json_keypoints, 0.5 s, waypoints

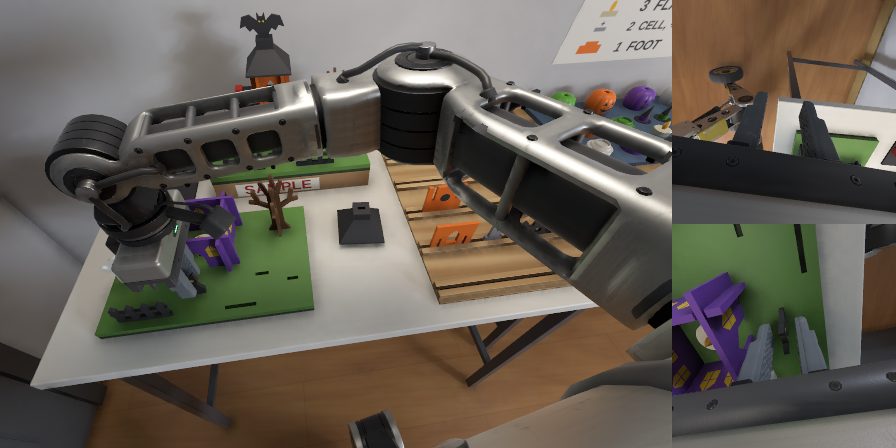R 381 112 54, 0 0 -100, -99 15 0, 24. L 331 400 167, 0 0 -100, 97 -26 0, 34. Base. Head -17 50. Camera 113 -23 434, 61 -19 -77, -29 -96 0
{"right": {"points": [381.1, 112.2, 174.2, 402.7, 108.8, 54.2, 359.5, 115.3, 54.3]}, "left": {"points": [330.7, 400.0, 286.8, 357.1, 393.5, 166.9, 304.9, 407.5, 166.8]}, "base": [0.0, 0.0, 0.000], "head": [-0.296, 0.874]}

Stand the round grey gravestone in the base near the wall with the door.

{"right": {"points": [379.8, 105.4, 209.3, 401.6, 102.0, 89.3, 358.3, 108.6, 89.3]}, "left": {"points": [330.8, 400.1, 286.9, 357.2, 393.6, 166.9, 305.0, 407.5, 166.8]}}
